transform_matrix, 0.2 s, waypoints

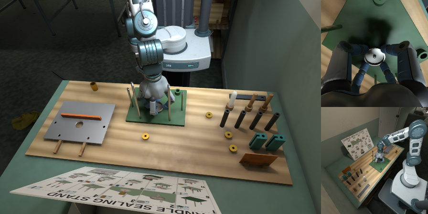R 445 -54 893, 0 0 -100, 6 100 0, 49, tips 0 -34 157, 34 0 157, 0 35 157, -34 0 157. Base. Camera 927 31 1500, -61 -9 -78, -7 100 -6
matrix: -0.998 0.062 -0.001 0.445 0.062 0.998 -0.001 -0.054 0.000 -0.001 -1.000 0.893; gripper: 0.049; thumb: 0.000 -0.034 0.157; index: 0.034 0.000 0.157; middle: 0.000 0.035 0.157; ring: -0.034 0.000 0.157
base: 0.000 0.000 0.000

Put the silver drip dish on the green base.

matrix: -0.998 0.062 0.003 0.445 0.062 0.998 0.001 -0.054 -0.003 0.001 -1.000 0.893; gripper: 0.065; thumb: 0.000 -0.044 0.157; index: 0.044 0.000 0.157; middle: 0.000 0.044 0.157; ring: -0.044 0.000 0.157
